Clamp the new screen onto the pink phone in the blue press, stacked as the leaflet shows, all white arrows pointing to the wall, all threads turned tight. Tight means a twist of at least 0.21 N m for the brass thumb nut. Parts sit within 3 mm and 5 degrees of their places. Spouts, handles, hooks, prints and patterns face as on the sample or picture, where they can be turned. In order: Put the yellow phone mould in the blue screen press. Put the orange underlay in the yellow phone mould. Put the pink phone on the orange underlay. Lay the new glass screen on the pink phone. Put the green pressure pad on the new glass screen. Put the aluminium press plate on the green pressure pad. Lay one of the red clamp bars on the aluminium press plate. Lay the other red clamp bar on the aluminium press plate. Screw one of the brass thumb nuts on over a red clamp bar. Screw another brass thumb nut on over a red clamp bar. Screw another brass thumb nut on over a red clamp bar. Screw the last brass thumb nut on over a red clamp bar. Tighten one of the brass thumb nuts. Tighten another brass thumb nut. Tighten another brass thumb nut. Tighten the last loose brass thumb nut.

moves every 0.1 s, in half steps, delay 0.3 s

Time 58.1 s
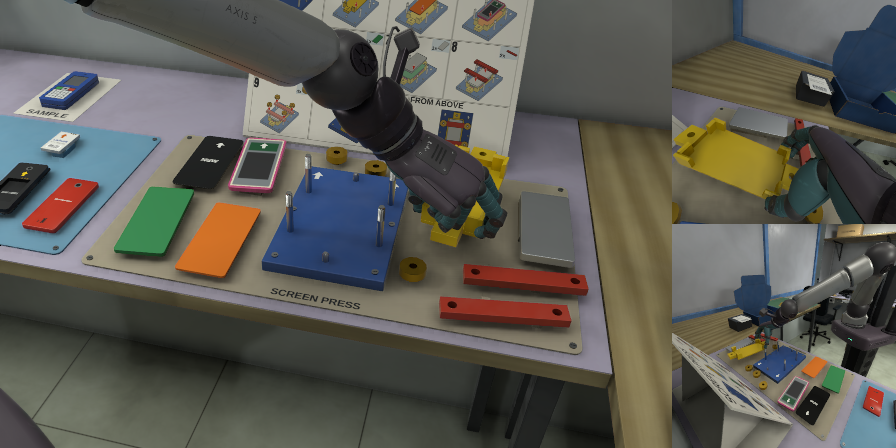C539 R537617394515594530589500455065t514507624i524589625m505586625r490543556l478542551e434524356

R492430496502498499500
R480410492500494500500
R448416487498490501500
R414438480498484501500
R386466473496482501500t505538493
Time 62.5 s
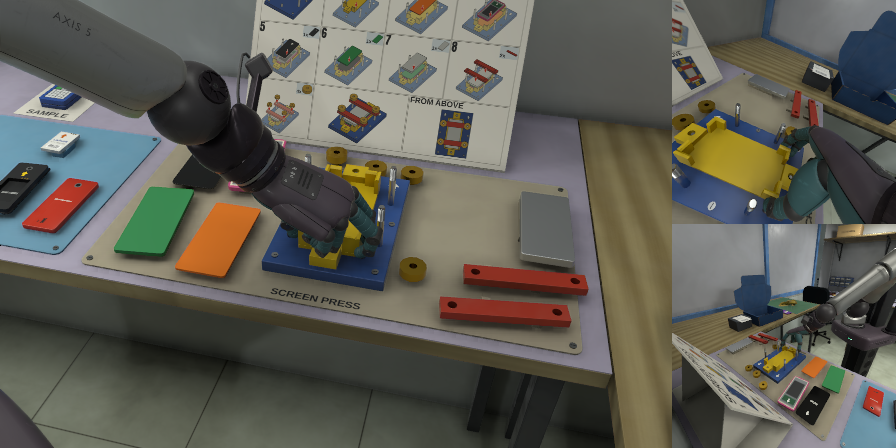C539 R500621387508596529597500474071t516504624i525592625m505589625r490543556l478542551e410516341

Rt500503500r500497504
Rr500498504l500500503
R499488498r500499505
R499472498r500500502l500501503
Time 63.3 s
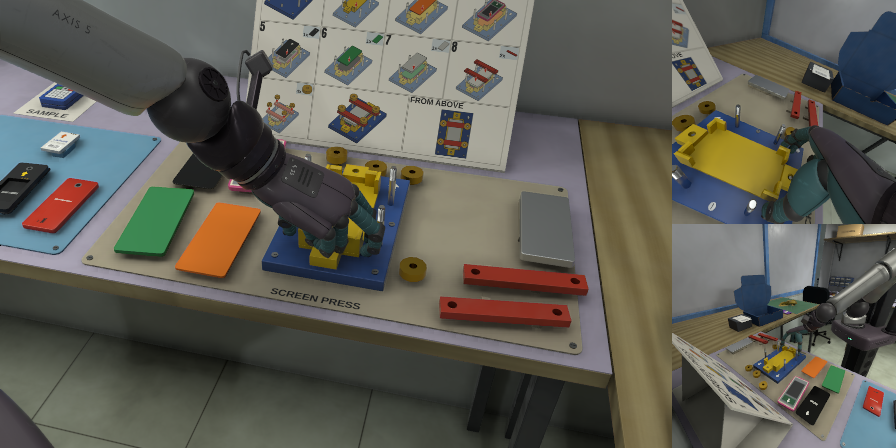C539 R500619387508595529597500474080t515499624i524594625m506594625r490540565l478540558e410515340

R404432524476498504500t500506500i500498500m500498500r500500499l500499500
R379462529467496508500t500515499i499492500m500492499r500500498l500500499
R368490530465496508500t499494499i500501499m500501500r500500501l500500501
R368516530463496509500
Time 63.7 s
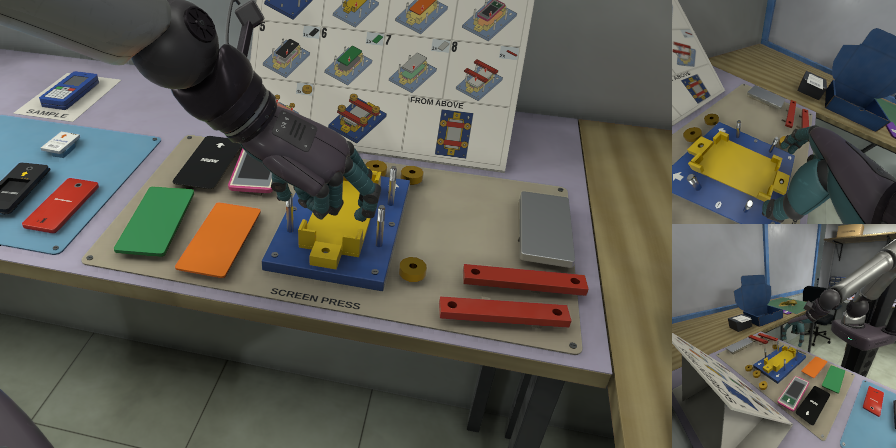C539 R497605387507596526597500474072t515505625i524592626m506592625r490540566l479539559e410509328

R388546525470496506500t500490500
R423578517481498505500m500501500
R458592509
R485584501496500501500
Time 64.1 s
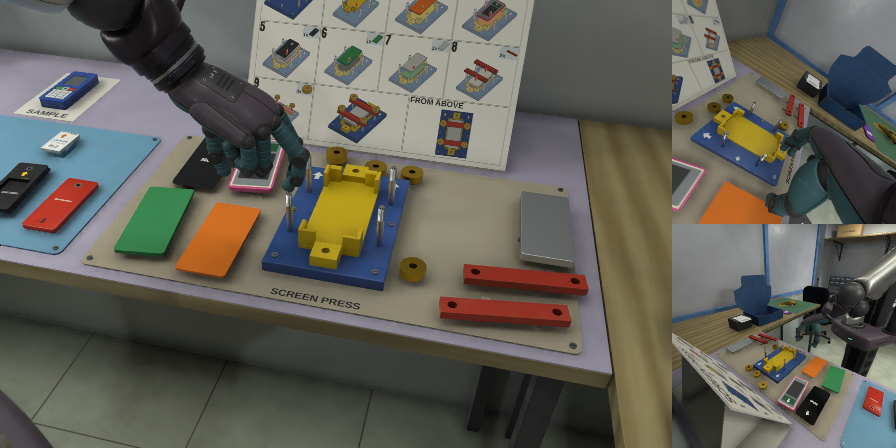C539 R477601392503600509597499476067t515508624i523589625m506590625r490540566l478539559e404510325

R497558497
hold
hold
R499502498
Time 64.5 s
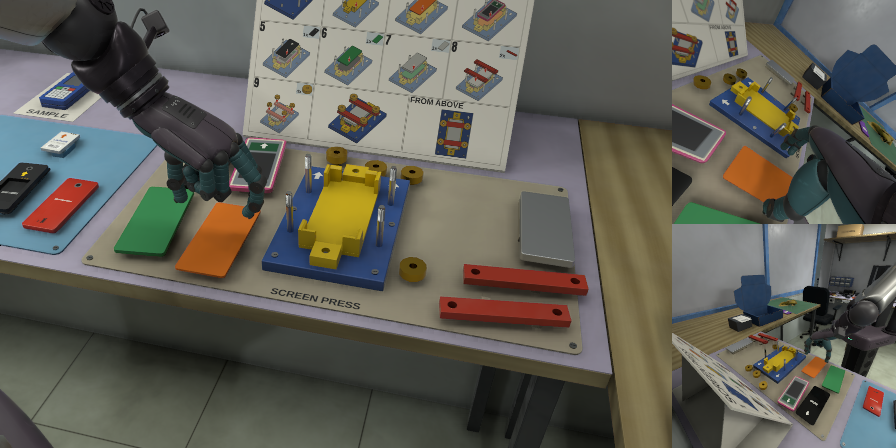C539 R467614394501600500597499477072t515503624i523590625m506590625r490540566l478539559e398516333

hold
hold
hold
R501498497
hold
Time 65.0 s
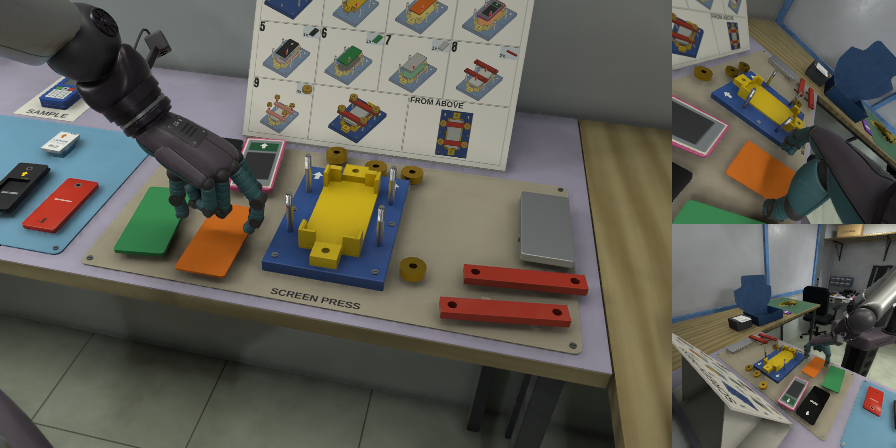C539 R467618394501600499597499477072t515503624i523591625m506590625r490540566l478539559e398518335

hold
R501510497
R501522497
R501534497
R502538499
R500534500
R499526498
hold
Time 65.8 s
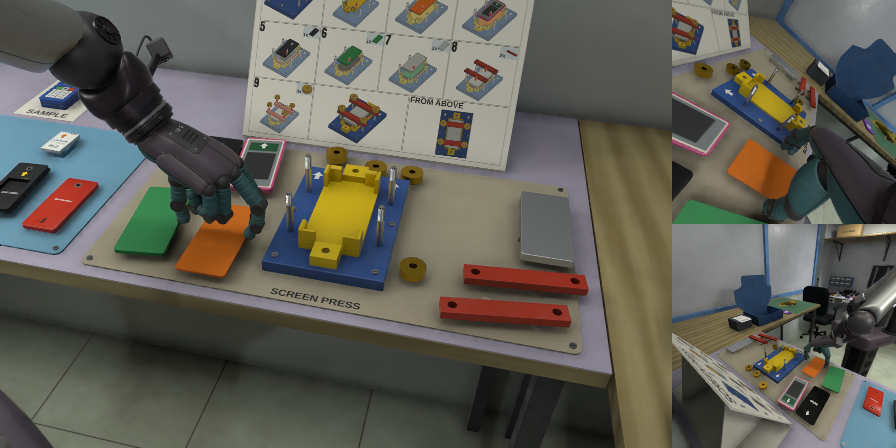C539 R467621394501600499597499477072t515503624i523591625m506590625r490540566l478539559e397519337

hold
hold
R501500497
hold
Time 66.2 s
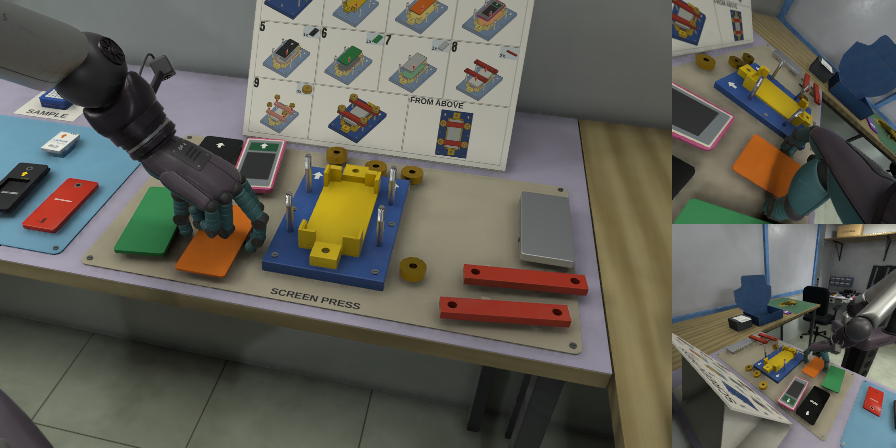C539 R467626394501600499597499477072t515503624i523591625m506590625r490540566l478539559e397522340

hold
hold
hold
R499500498
hold
hold
R501500497
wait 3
Rt500501500
hold
hold
Rt500512500i500493500m500489500
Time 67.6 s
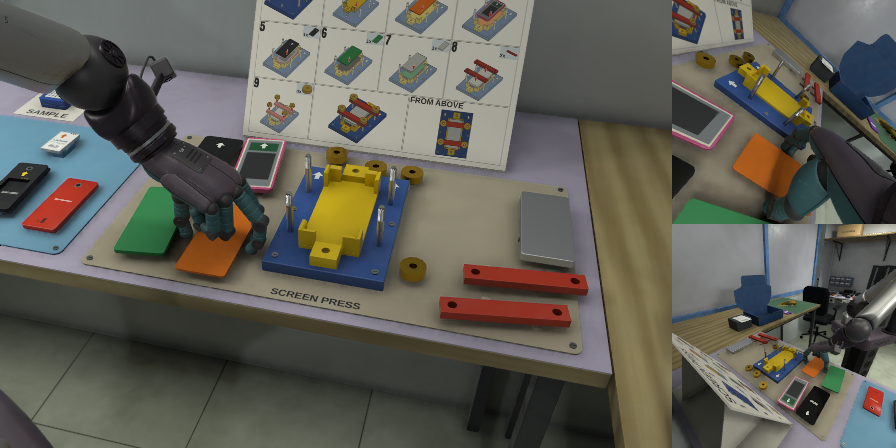C539 R467627394501600499597499477073t515503624i523591625m506590625r490540566l478539559e397522340

hold
Ri500494500m500495500
Rt500498500i500494500
Rt500502500i500498501m500498500
Rt500505500i500498500m500495499r500500498l501500498
R499498498t500507500m500497500r500500497
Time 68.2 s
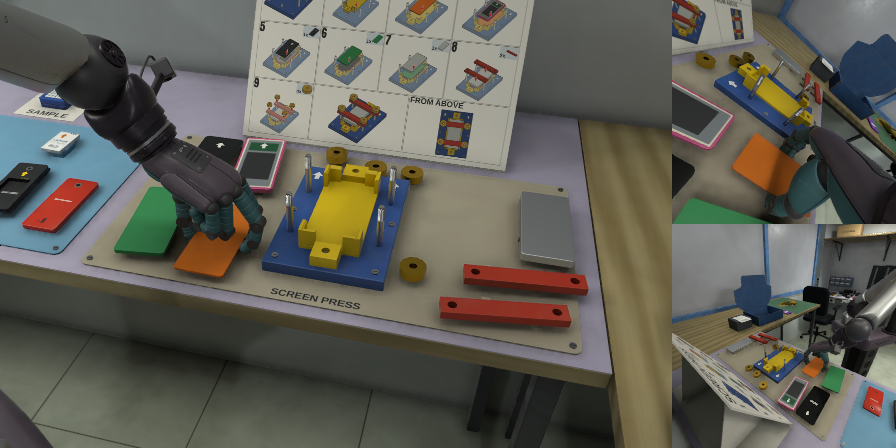C539 R467626394501600500597499477060t515509624i523584625m506583625r490540566l478539559e397522340

R499492498l501500497
R499482498i500498500r500500497
R501468497m500496499r500500497l500500498
R501462497r500500497l500500498
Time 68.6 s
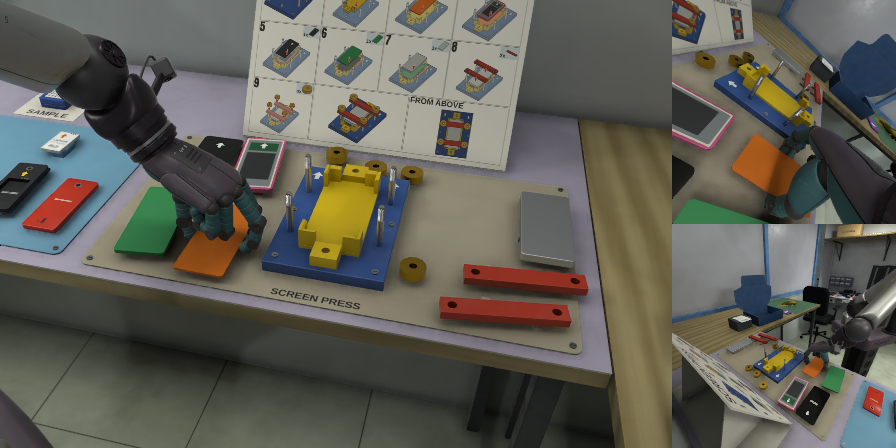C539 R467626394501600499597499477059t515508624i524583625m506582625r490540564l479539558e397522340

R501462497
R499470498
R499482498r500501499l500501499
hold
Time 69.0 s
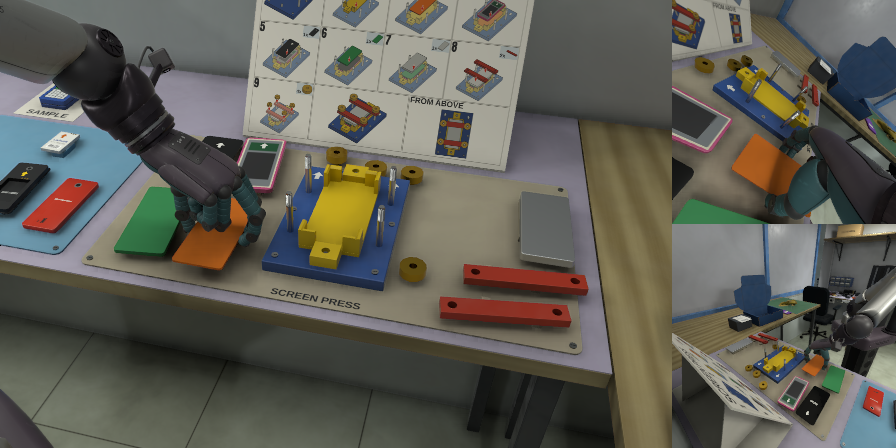C539 R467623394501600499597499477059t515509625i524583625m506583625r490540561l479540555e397520338

hold
hold
hold
hold
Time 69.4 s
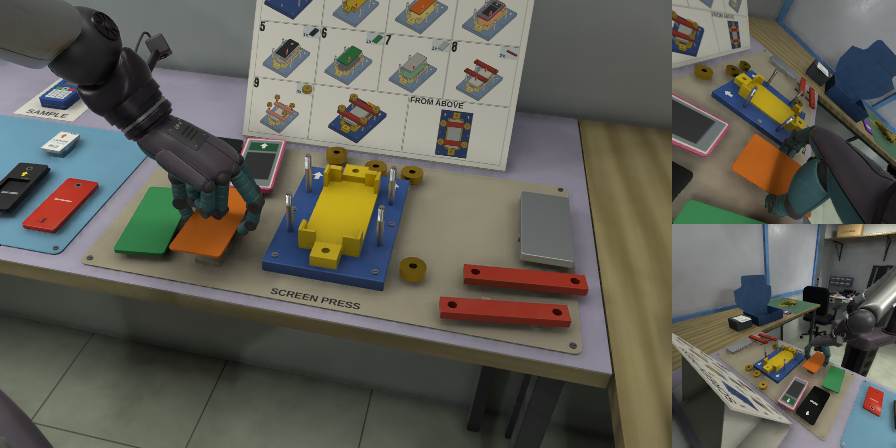C539 R467619394501600499597499477059t515509625i524583625m506583625r490541559l479541554e398519336

hold
R501484497
R502464499
R511436500
R525418504503498501500
R557426509
R588446520
R613472525502500499500t501507500m500497500r499501499
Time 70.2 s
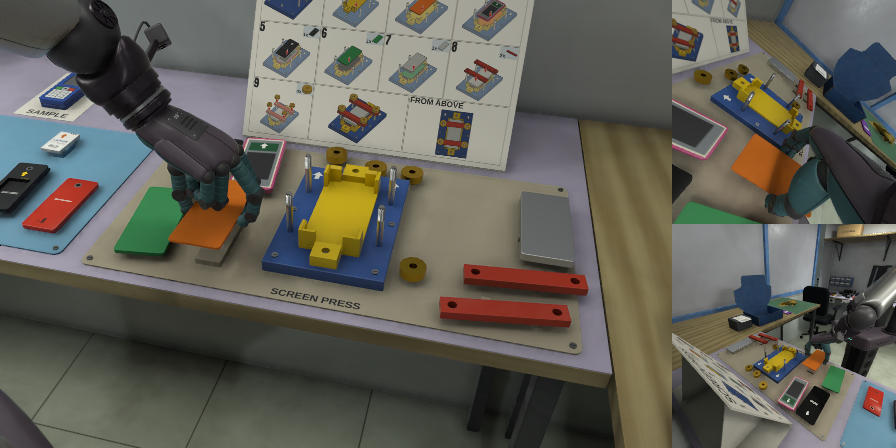C539 R467615394501600500597499477059t515509625i524583625m506583625r490541559l479541554e399517334

R623488530
R627498529504498499500
R625508528
R606528522
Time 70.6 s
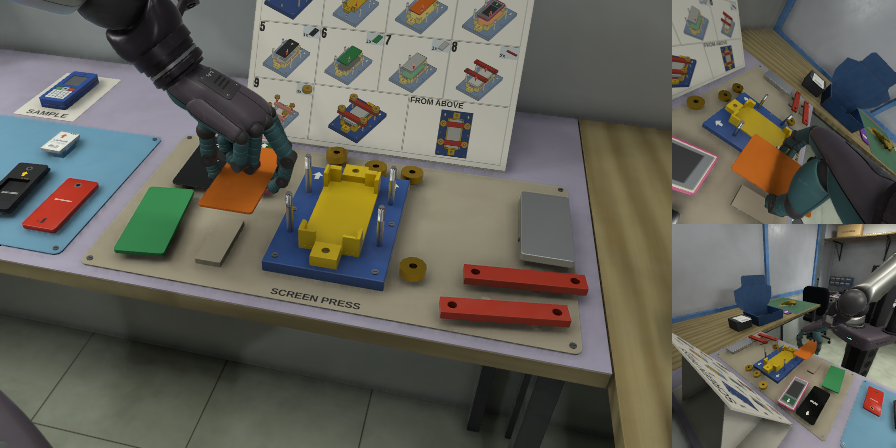C539 R479605397501600500598499478059t515509625i524583625m506583625r490541559l479541554e405514334

R582548515
R548554508
R524546502
R506530498
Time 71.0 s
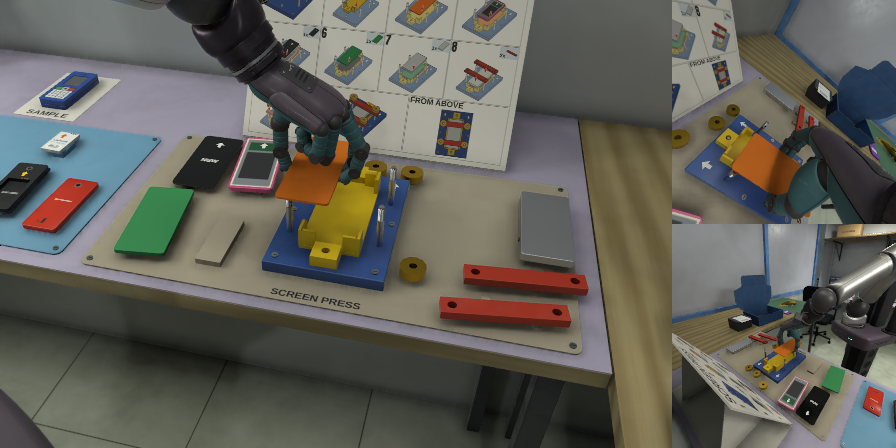C539 R499606402501600501598499479059t515509625i524583625m506583626r490542559l478541554e415517345

R501518497
hold
R499504498
hold
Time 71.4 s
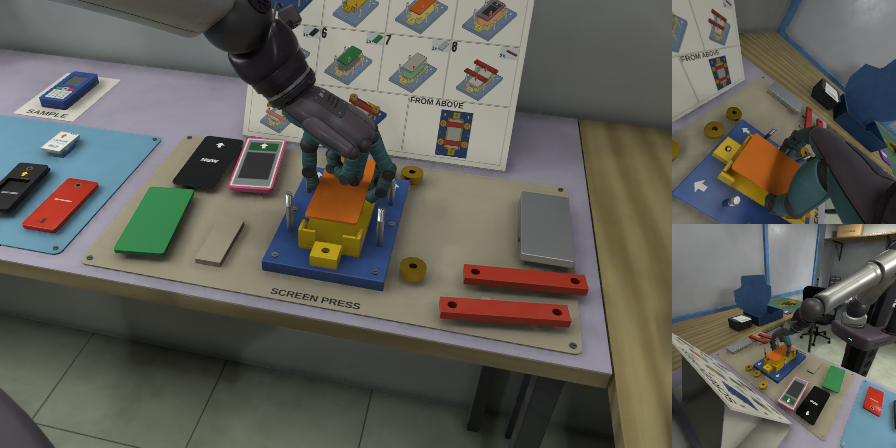C539 R505614403501600502598499479059t515509625i524583625m506583626r490542559l478541554e419522351

hold
hold
hold
hold
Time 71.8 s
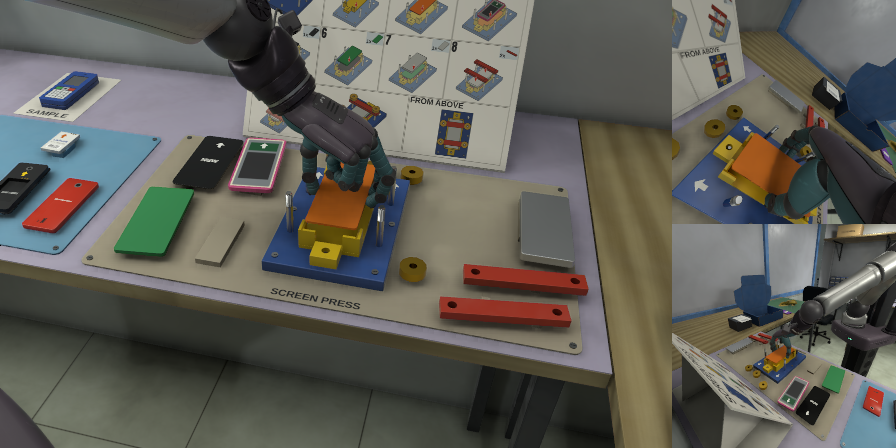C539 R505615403501600502598499479059t515509625i524583625m506583626r490542559l478541554e419522352

R501506497499500503500
R501514497
R501522497
R499524498498498501500
R499522496
R499518496
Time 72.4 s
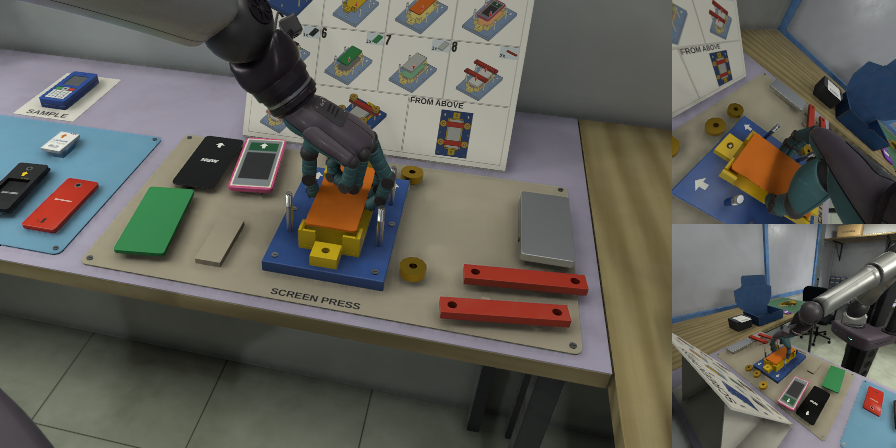C539 R505617403500600501598500479059t515509625i524583625m506583626r490542559l478541554e419523352

R501512497
R499506498
hold
R499500498
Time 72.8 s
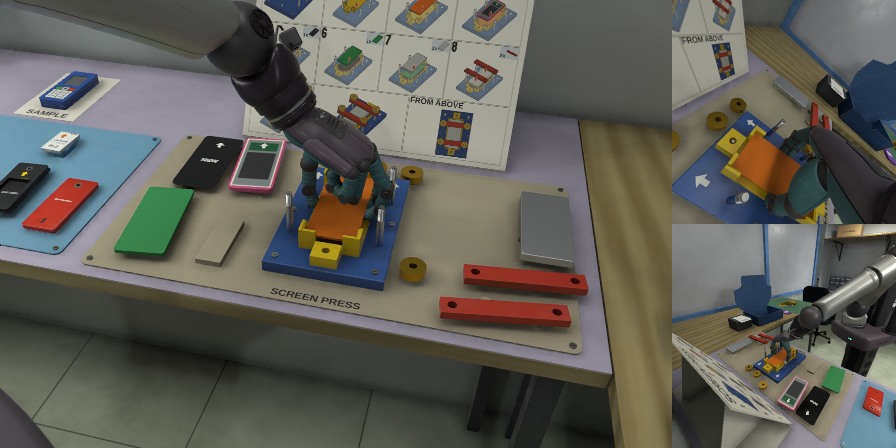C539 R504621403500600500598500480059t515509625i524583625m506583626r490542559l478541554e420524354

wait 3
Rt500503500i500499500m500498500
Rt500501500i500500501m500500501
Rt500498500i500502500m500502500
Rt500496500i500504500m500505500
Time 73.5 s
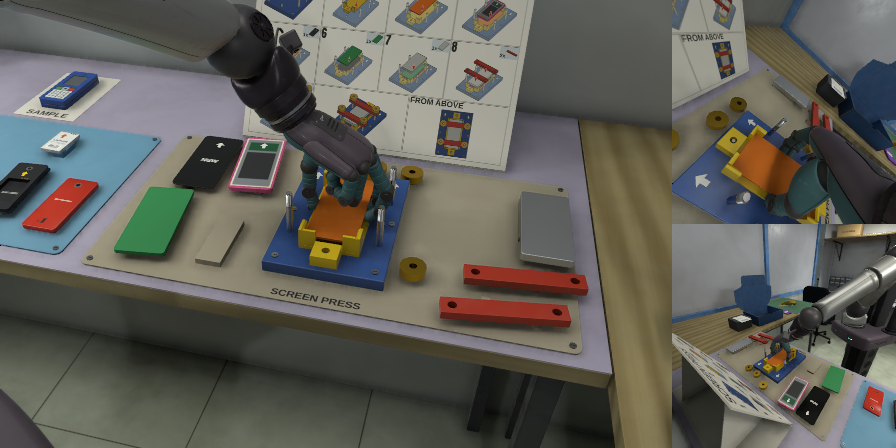C539 R505621403500600500598500480059t515509625i524583625m506583625r490542559l478541554e419525354

Rt500495500i500506500m500507500r500500502l500500501
Rm500507500l500500502
Rt500498500i500502500m500503500
Rr500500502l500500502
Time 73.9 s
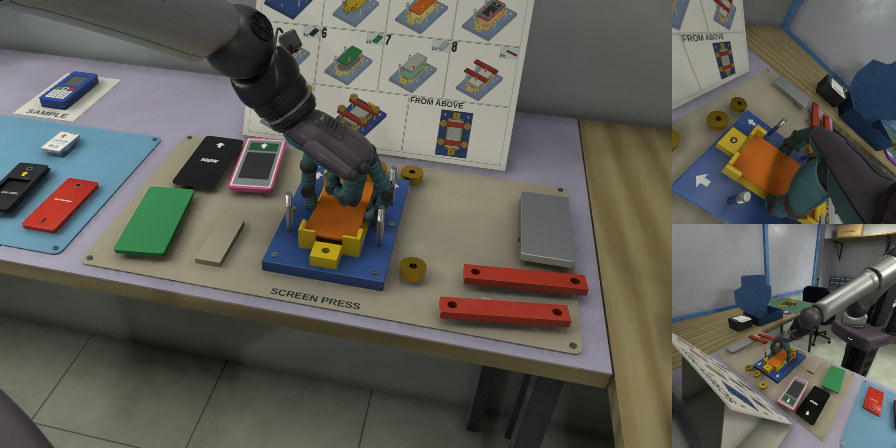C539 R504621403500600500598500480063t515507625i524585626m506584625r490542559l478541554e419525354

R499490498r500500502
R499474498r500500502l500500502
R499446498r500500502
R499416498r500500502
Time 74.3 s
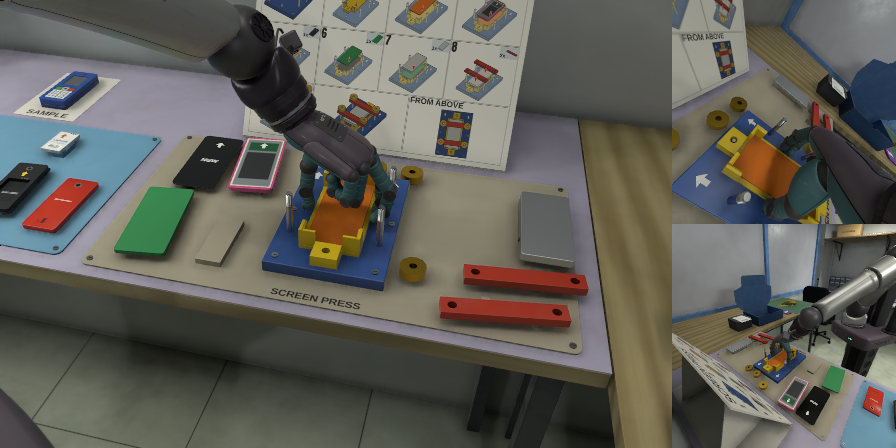C539 R504621403500600500598500480072t515503625i524590626m506591625r490542562l478541556e420525354

R487400511i500501500l501500501
R465404534500498500500r500499501
R439426560500494500500r500499501l501499501
R420456580499490498500
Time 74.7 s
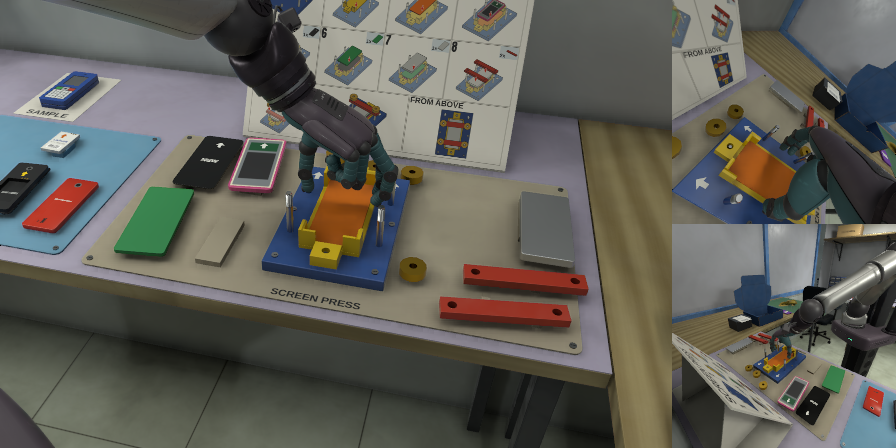C539 R504613403500600501598500480072t515503625i524590626m506590625r490542564l478541558e419522351

R409480590499488498500r500499501
R405494596499488498500l500499501
R405504596499488498500
R406520593500490500500
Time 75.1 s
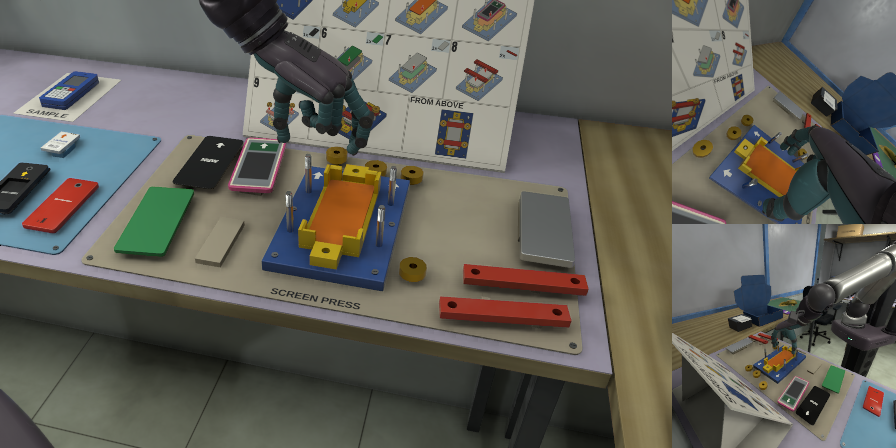C539 R495601413501600500599499483072t515503625i524590626m506590625r490541565l479540559e417519348

R421544577500492500500
R447574553
R472584527
R488576508
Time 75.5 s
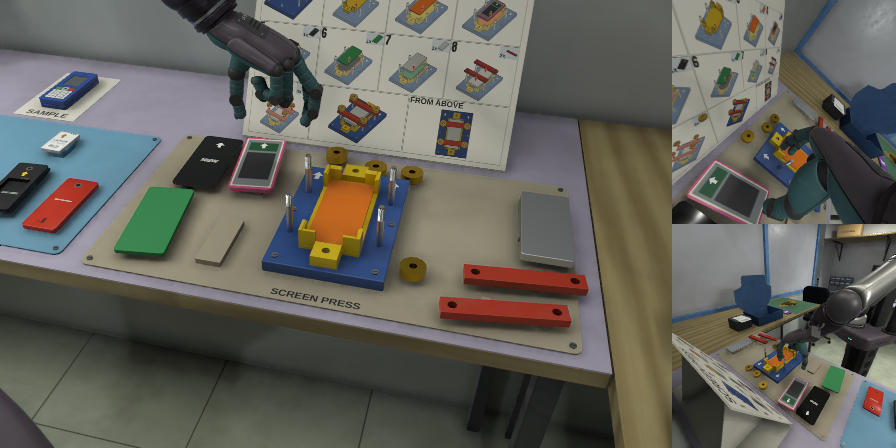C539 R480603429502600500599498489072t515503625i524590626m506590625r490540566l478539560e412525352

R496552501
hold
hold
hold
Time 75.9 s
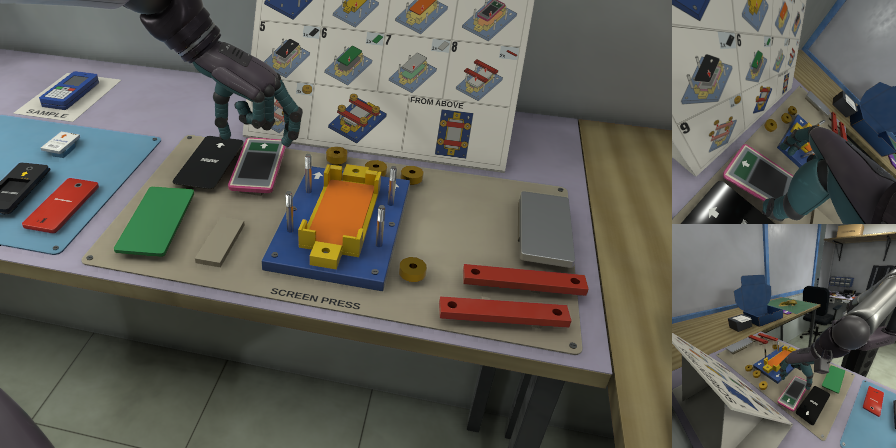C539 R474615435502600500600498491072t515503625i524590626m506590625r490540566l478539560e410533358

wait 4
R501512497500498500500
R501526497
R501534497
R501530497
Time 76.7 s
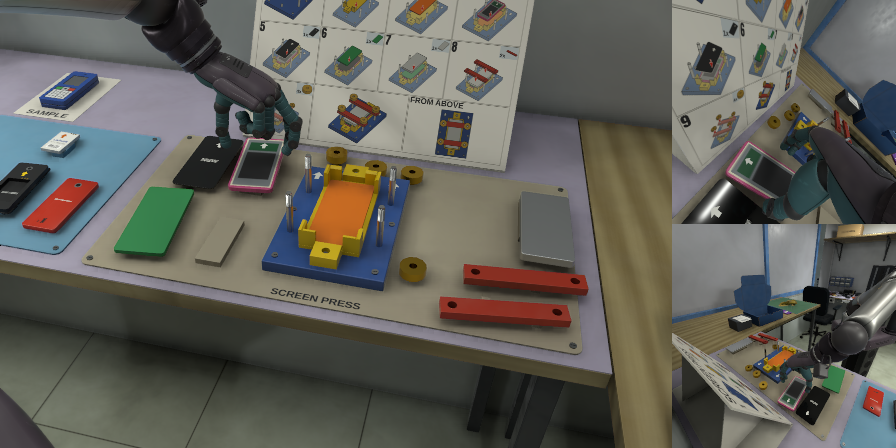C539 R474618435502600500600498491072t515503625i524590626m506590625r490540566l478539560e410535359

R505520496502500499500
R509512497
R516506496
R520502497
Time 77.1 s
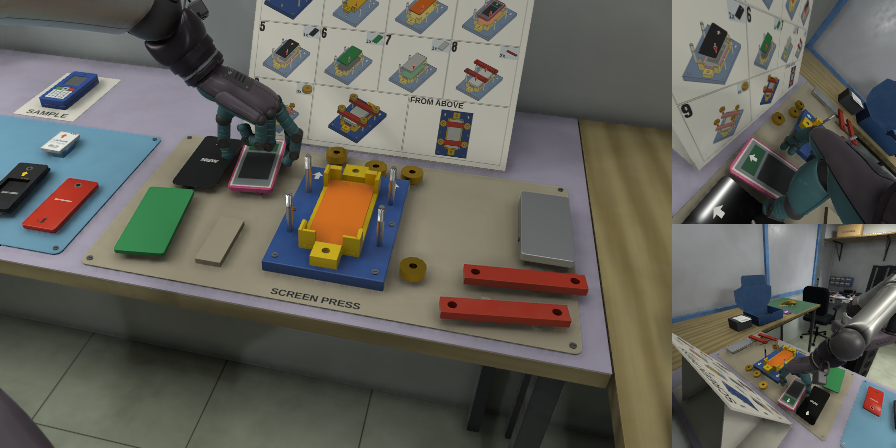C539 R474623435501600500600498492072t515503625i524590626m506590625r490540566l478539560e410536360

R519500495
R519498495
hold
hold
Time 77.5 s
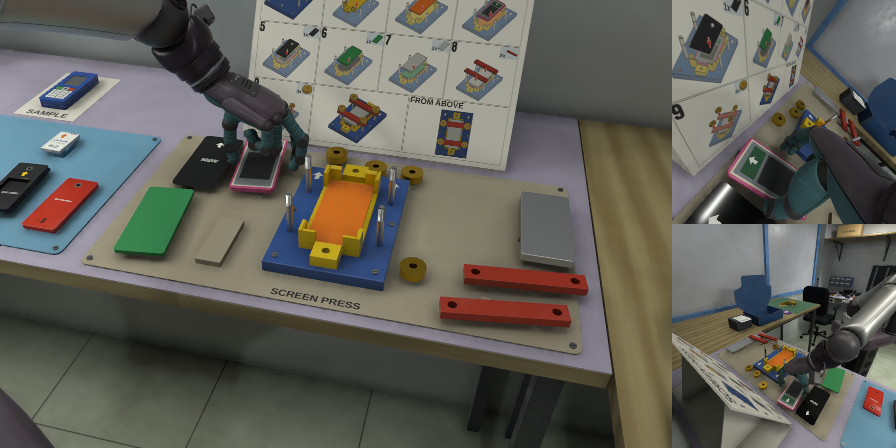C539 R477624434502600500600498492072t515503625i524590626m506590625r490540566l478539560e410537361

hold
hold
hold
R501498497
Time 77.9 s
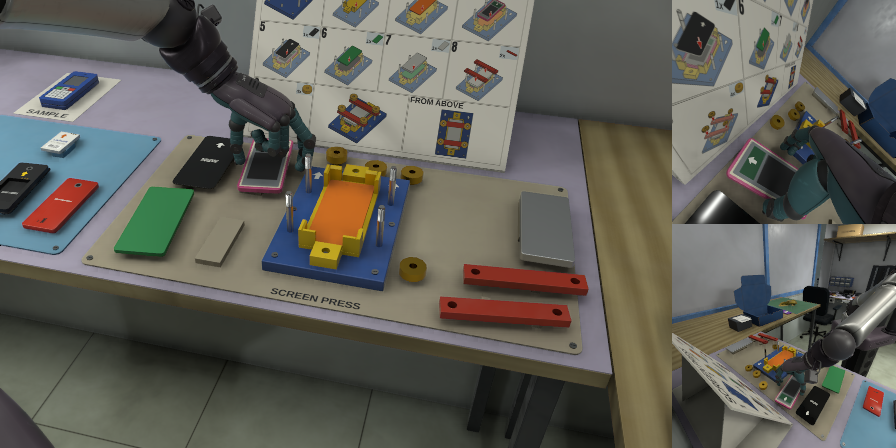C539 R479624434502600500600498492072t515503625i524590626m506590625r490540566l478539560e411537361

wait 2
R498500494500498500500
R495504493
R493506492
R494508494500498500500t500505500i500495500m500494500
R494506496t500511500i500489500m500489500
R495502498t500503500i500501500m500497500
R495500498t500503500i500501500m500500499r500500499l501500499
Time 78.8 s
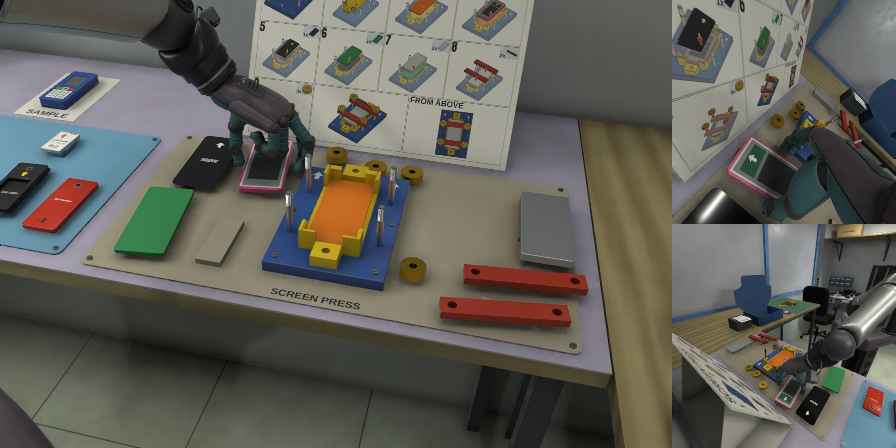C539 R478625434502600500600498492072t515503625i524590626m506590625r490540566l478539560e411537361

Rt500508500i499499500m500498499r500500497l501500498
Rt500516499i499491500m500492499l501500497
R499496498r500500497
R501492497t501514498i500492499m500490499r500500497l501500497
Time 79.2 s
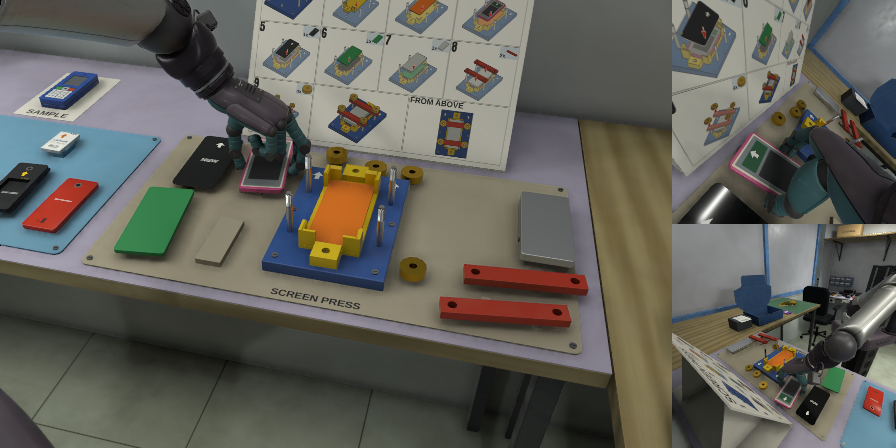C539 R478625433502600500600498493063t515509625i524587626m506585625r490540566l479539560e410537361

R501484497t501515498r500500497
R501472497r500500497l500501498
R501462497r500501497l500500498
R499460498
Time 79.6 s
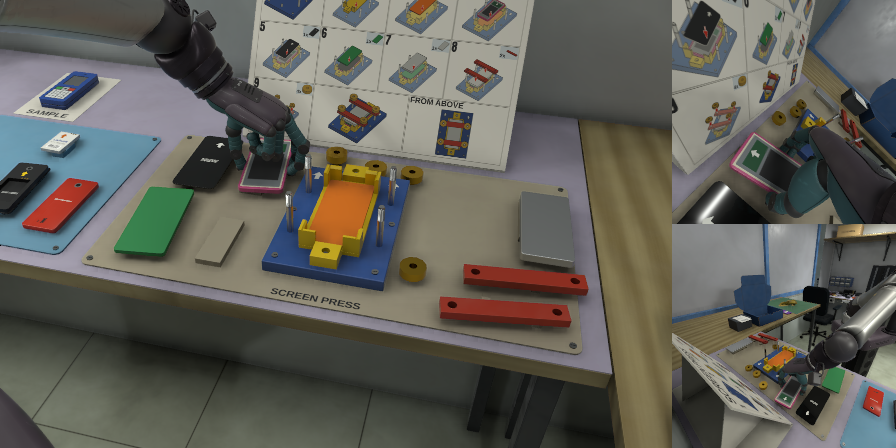C539 R477625433502600500600498493057t515511625i523584626m506584625r490540562l479539556e410537361

R499464498r500501498l500501498
R499474498
hold
Rr500501499l500501499
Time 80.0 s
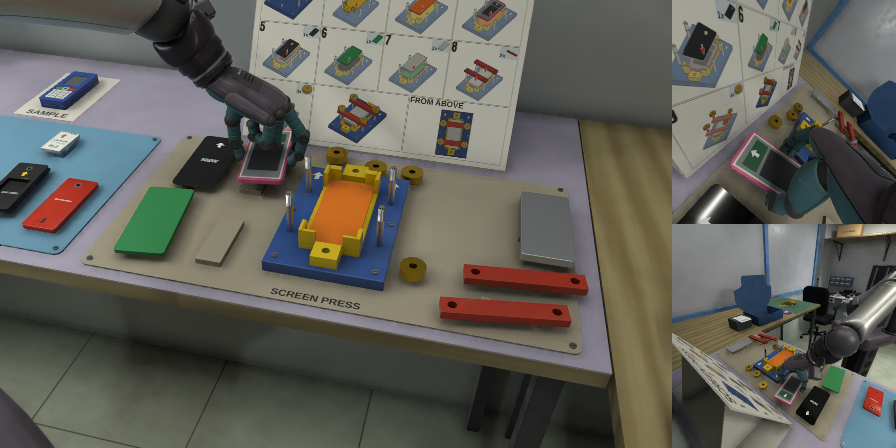C539 R478621433502600500600498493057t515511624i524583625m506583625r490540559l479539553e411535360

hold
hold
Rr499501499l500501499
hold
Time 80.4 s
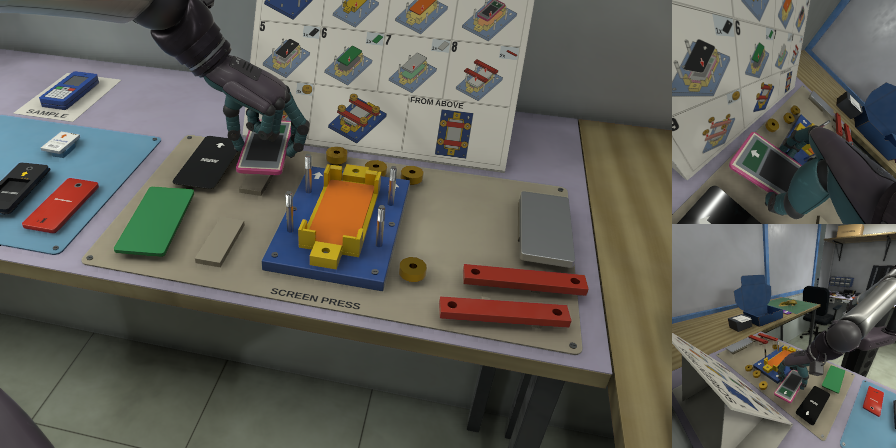C539 R477618434502600500600498493057t515511624i524583625m506583625r490541557l478541552e411534359

hold
R501482496
R501462496
R508434487500502500500
R520418474498504501500
R543428448498508501500
R563450422498512501500
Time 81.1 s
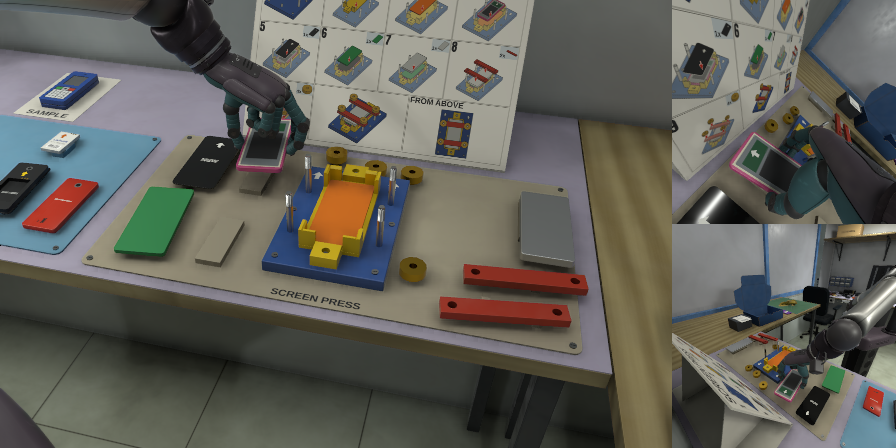C539 R478616433502600500600498493057t515511624i524583625m506583625r490542556l478542551e411533358

R578474404498514501500
R584488397498516501500
R587498394498516501500
R586506397498514501500
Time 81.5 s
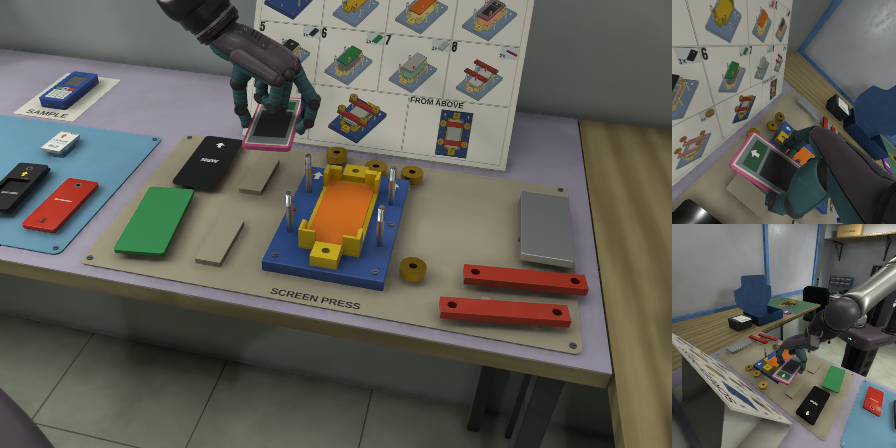C539 R483605427501600499599498490057t516511624i524583625m506583625r490542556l478542551e413526353

R572526410500510500500
R556546431499508498500
R533554456
R517548477
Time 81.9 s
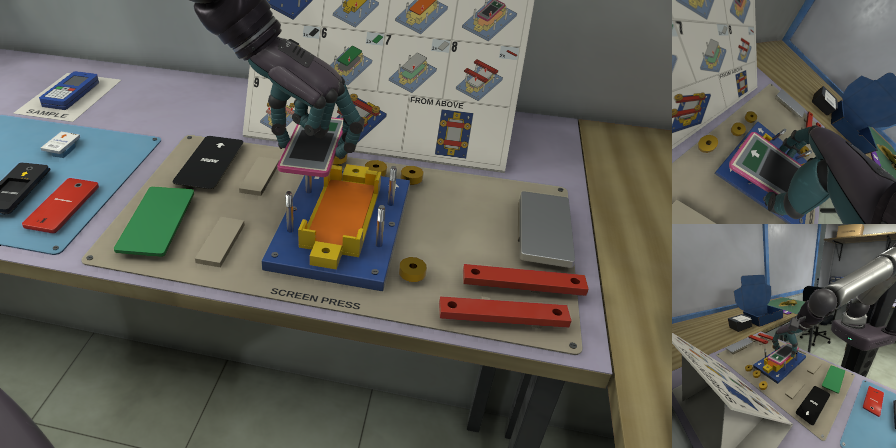C539 R497604411501600498598499481057t515511624i524583625m506583625r490542556l478542551e417520349

R505532490500500500500
R501518496
hold
hold
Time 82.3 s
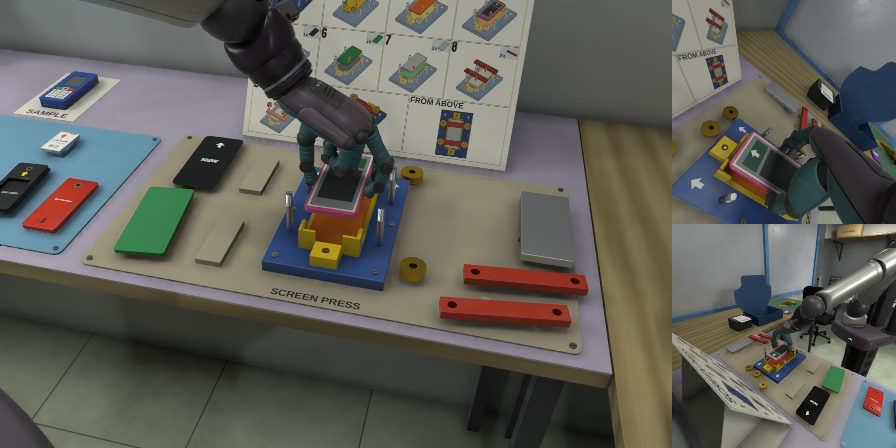C539 R504612402501600498597498478057t516511624i524583625m506583625r490542556l478542551e419521350

hold
hold
hold
hold
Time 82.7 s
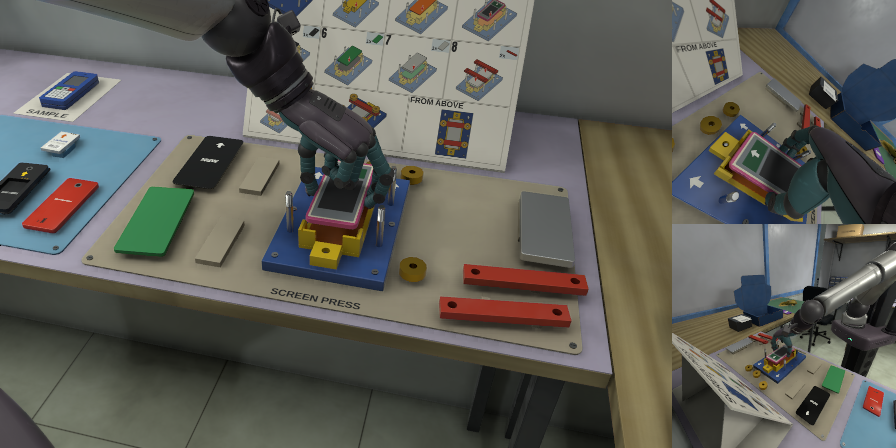C539 R504615402501600498598498478057t516511624i524583625m506583625r490542556l478542551e419522351

hold
R501506497
R501516497501500502500
R501526497
R501528496
R499526496
R499520498
R499512498
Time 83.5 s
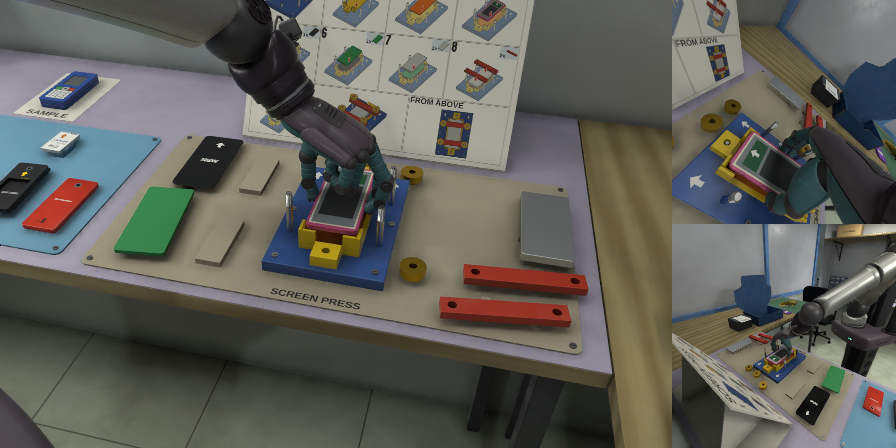C539 R504618402500600498598499478057t516511624i524583625m506583625r490542556l478542551e420523352

hold
hold
hold
hold
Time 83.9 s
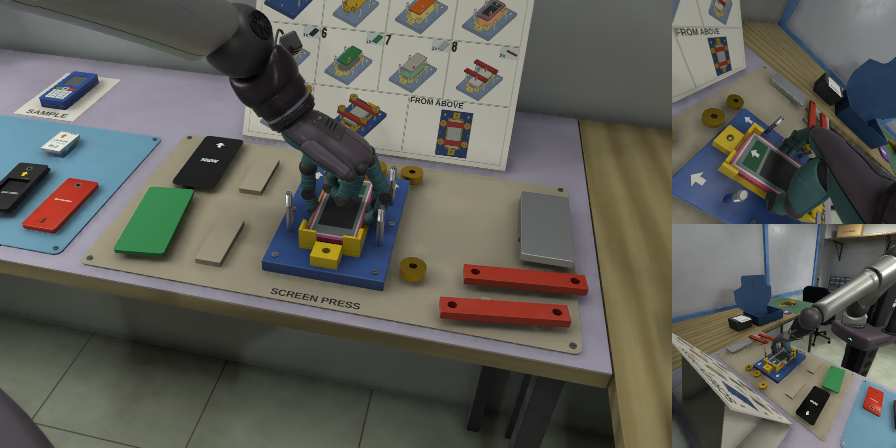C539 R504621402500600498598499478057t516511624i524583625m506583625r490542556l478542551e420525354

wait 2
Rt500508499i500497500m500495499
Rt500499500i500499500m500499500
Rt500498500i500502500m500502500
Rt500497500i500505500m500505500
Rt500494500i500507500m500507500r500499502l500499501
Ri500504500m500505500r501497503l501497503
R499500498t500497500m500502500r500499506l500499504
Rr500500504l501499503
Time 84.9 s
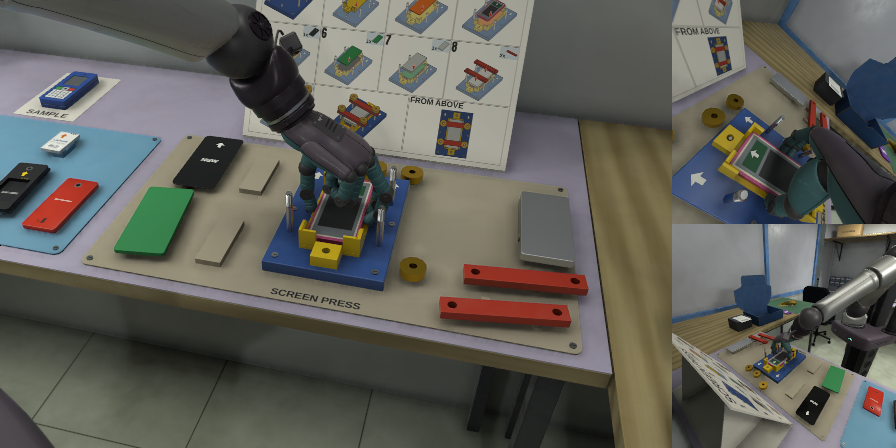C539 R504621402500600498598499478062t516508624i524586625m506586625r490542556l478542551e420525354

R499490498r500499503l500501504
R501472497r500500502l501499504
R499440498r500500502l501499504
R497408499r500500502
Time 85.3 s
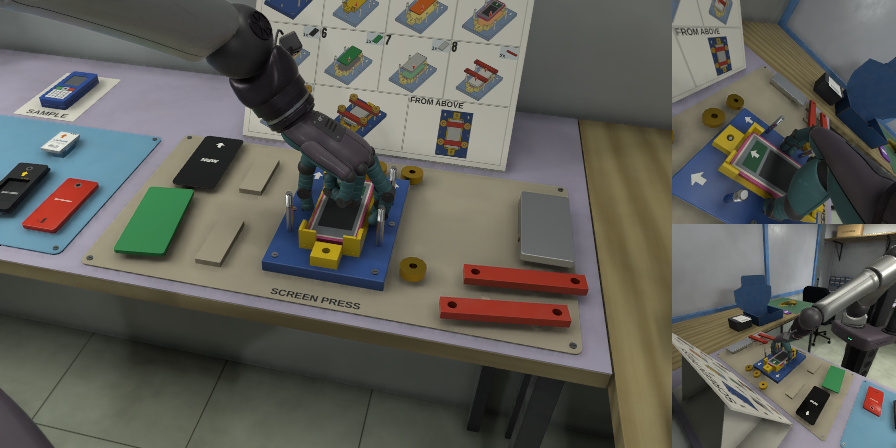C539 R504621402500600498598499478071t515504624i524590625m506590625r490540561l478540555e420525354

R477396513r500500502
R448404533502500499500r500500502e474480469
R418432557
R397462573
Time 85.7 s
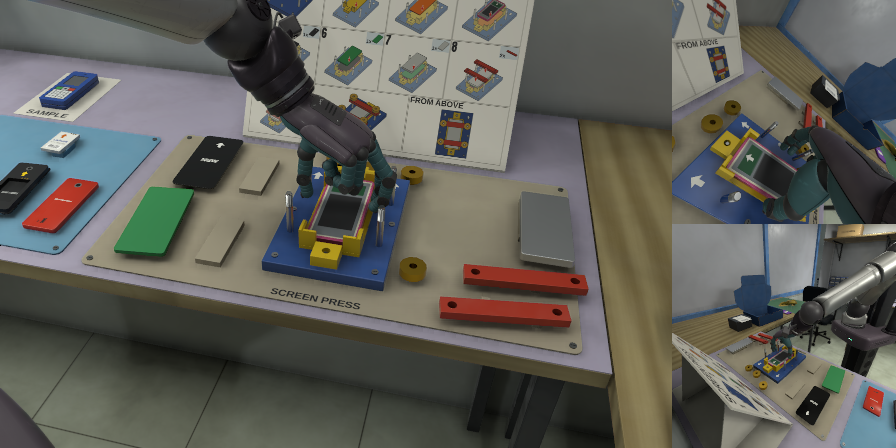C539 R504614402500600498598499478071t515504624i524590625m506590625r490540564l479539559e420522351

R387484581
R384496584
R382498585502498499500
R381498583
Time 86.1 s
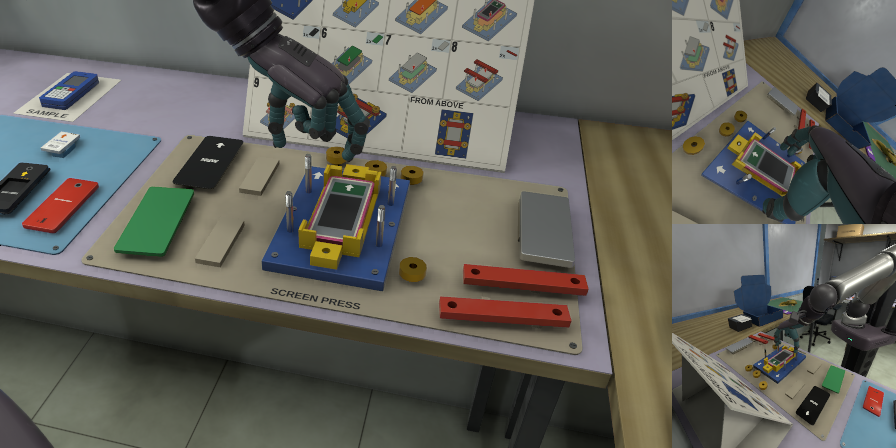C539 R493601410501600499598499478071t515504624i524590625m506590625r490540566l479539560e415519347

R383506582
R387518581503500501500
R405546568
R433578545
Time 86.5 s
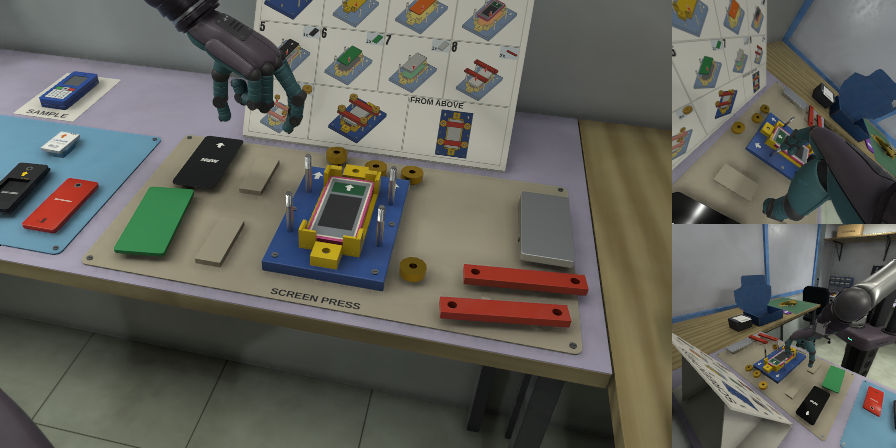C539 R474601424501600499598499478071t515504624i524590625m506590625r490540566l479539560e408525350

R463592522
R486584507
R496558501
hold
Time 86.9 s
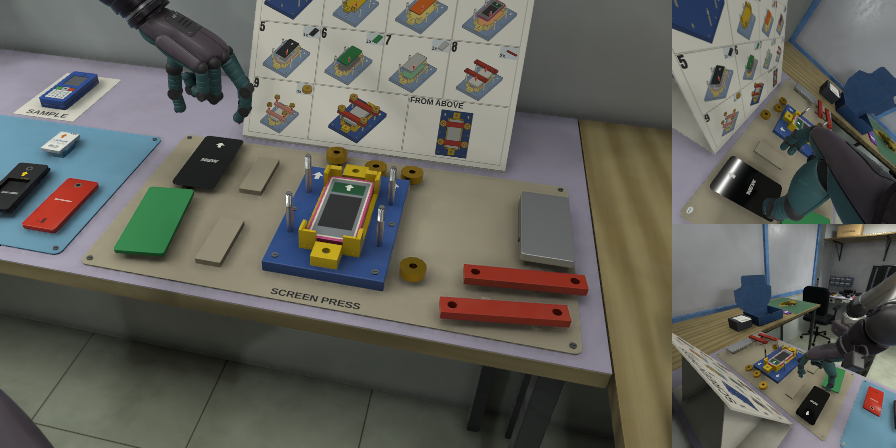C539 R458607436501600500598499478071t515504624i524590625m506590625r490540566l479539560e404534356

hold
hold
hold
hold
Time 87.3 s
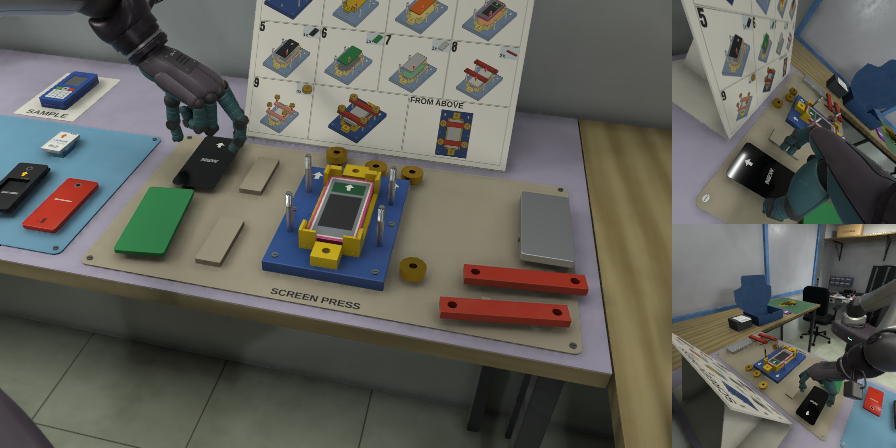C539 R456618437501600500598499478071t515504624i524590625m506590625r490540566l479539560e403539359

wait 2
R501510497
R502522499500498500500
R502536499
R500540500
R500536500
R500526500
